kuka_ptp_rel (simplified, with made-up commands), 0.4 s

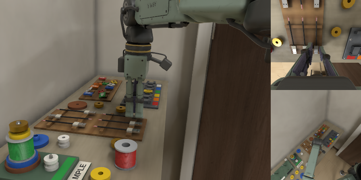R joints -78 101 86 131 79 86 119, 578 71 42, 0 0 -100, 14 -99 0, 21. Torso joints 618. Base. Camera 420 617 276, 27 -91 -30, -96 -29 4

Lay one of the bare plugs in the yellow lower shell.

PTP_REL {A1 0.17, A2 -0.42, A3 1.02, A4 0.12, A5 0.99, A6 -0.45, A7 -0.19}
GRIP(9.7)
